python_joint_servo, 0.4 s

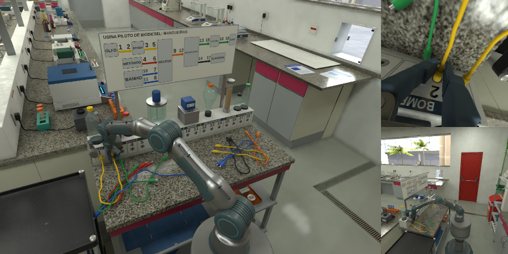R joints -36 50 62 -8 55 30, 656 425 53, 24 4 -97, -17 99 0, 16. Torso joints 97. Base. Camera -452 389 962, 78 -30 -55, -33 -94 4
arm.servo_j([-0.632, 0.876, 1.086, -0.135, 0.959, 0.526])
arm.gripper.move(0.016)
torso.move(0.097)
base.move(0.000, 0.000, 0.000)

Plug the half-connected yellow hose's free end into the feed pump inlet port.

arm.servo_j([-0.633, 0.875, 1.088, -0.139, 0.953, 0.528])
arm.gripper.move(0.026)
